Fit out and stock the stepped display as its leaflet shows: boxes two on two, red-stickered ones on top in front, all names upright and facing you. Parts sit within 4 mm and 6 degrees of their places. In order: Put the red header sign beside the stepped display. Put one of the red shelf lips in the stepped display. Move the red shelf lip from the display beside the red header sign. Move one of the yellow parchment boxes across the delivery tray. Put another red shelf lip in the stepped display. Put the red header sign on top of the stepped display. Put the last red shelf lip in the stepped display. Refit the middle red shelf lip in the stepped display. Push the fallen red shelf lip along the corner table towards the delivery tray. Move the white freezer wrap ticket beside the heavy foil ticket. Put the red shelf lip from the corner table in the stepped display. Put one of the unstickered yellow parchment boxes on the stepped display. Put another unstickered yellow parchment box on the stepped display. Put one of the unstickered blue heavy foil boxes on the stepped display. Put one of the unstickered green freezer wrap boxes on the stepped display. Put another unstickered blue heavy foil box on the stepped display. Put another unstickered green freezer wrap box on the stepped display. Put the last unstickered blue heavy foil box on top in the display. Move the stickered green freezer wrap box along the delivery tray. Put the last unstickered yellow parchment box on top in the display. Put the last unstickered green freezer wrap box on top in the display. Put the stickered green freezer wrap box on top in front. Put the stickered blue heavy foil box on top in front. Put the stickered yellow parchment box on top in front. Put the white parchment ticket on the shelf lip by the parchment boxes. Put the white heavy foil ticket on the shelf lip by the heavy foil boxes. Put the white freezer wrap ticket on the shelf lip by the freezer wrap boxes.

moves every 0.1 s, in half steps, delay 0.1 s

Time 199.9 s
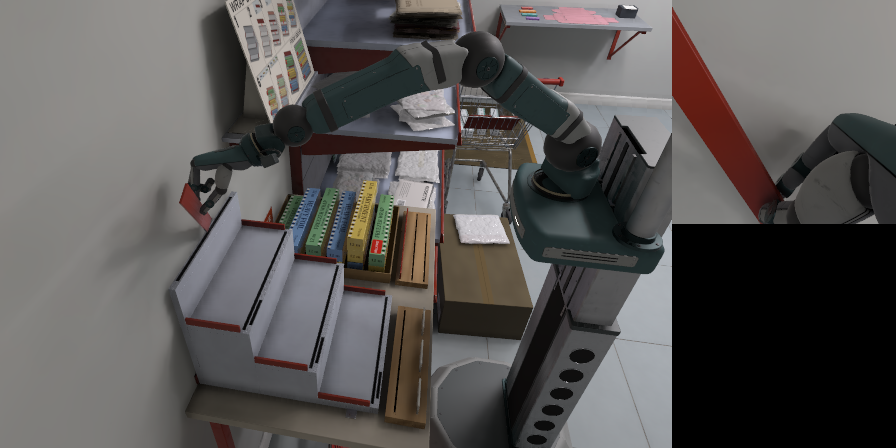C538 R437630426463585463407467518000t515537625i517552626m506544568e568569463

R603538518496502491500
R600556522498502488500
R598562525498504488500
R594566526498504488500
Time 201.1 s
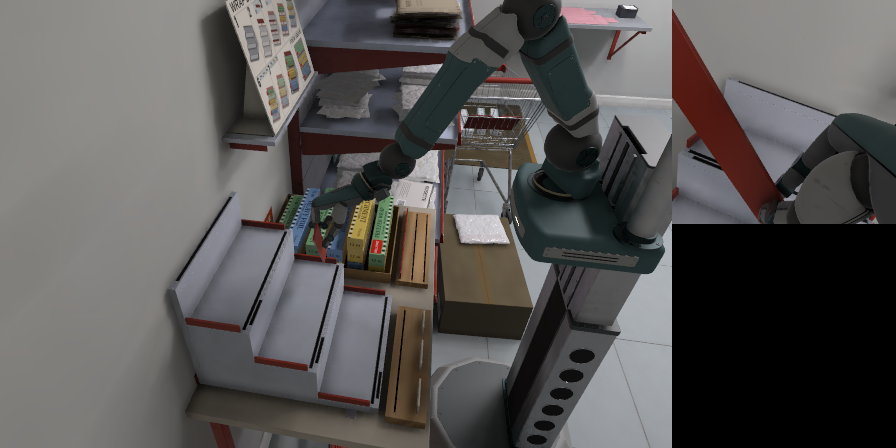C538 R492669441477589461404487526000t515537625i517552626m506544568e582556467

R505550507
R498528502
hold
hold
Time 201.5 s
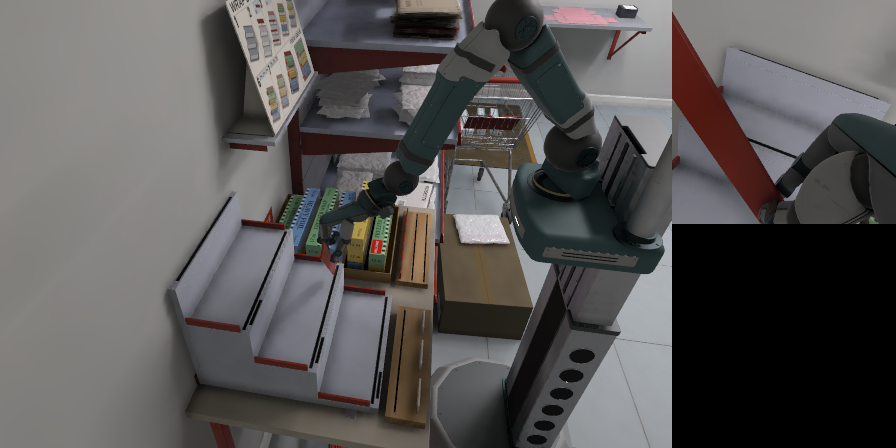C538 R494678442479590461404489527000t515537625i517552626m506544568e577559466

hold
R498510500502498500500
R498520500
R500524498502498502500
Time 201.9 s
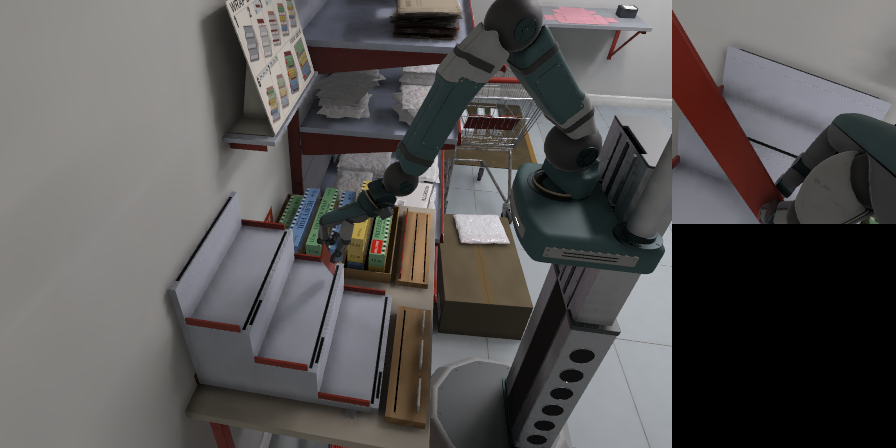C538 R494679442479590462404489526000t515537625i517552626m506544568e576560466

R499524496
R497524486498498502500
R496526476494500501500
R492534465492500501500
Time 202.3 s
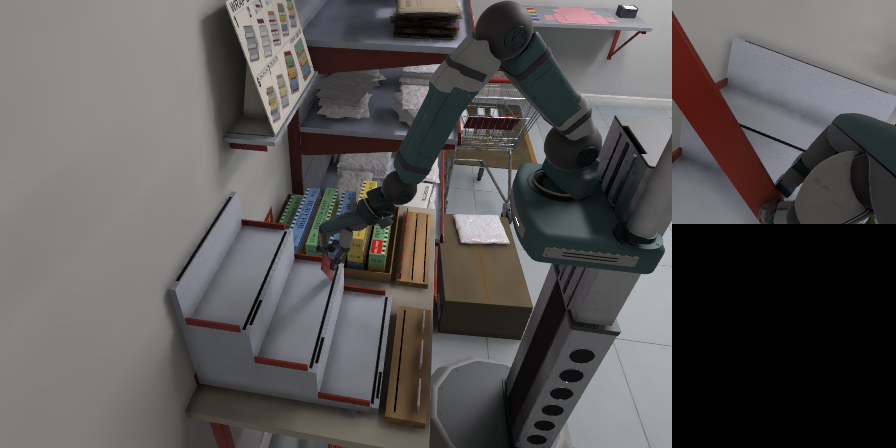C538 R493684440478590461404488525000t515537625i517552626m506544568e572564464

R490542459490500502500
R490550455490500502500
R490554459490500502500
R491558463492500501500
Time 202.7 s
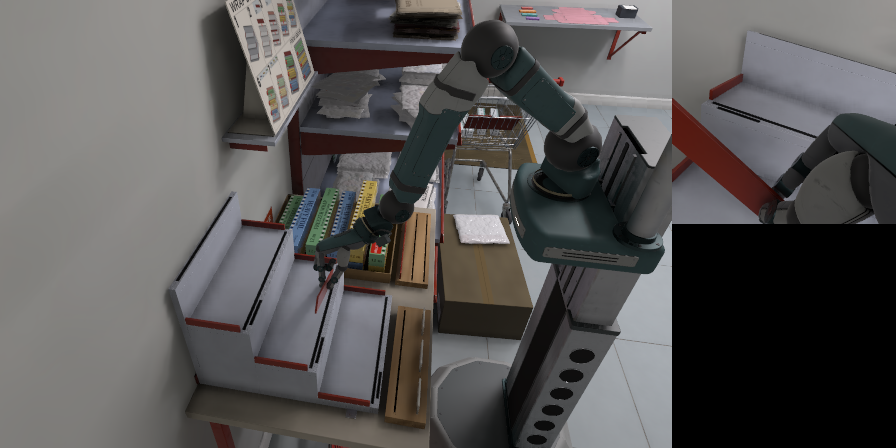C538 R491693431478587456404489526000t515537625i517552626m506544568e565573459

R492556469494500501500
R494550477494500501500
R495538485
R499522492
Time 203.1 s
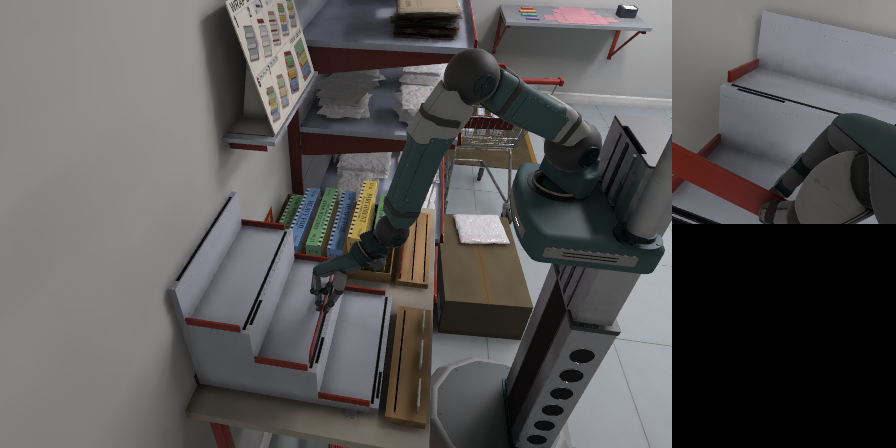C538 R490704425478585452404489526000t515537625i517552626m506544568e559583455

hold
hold
hold
R501500508
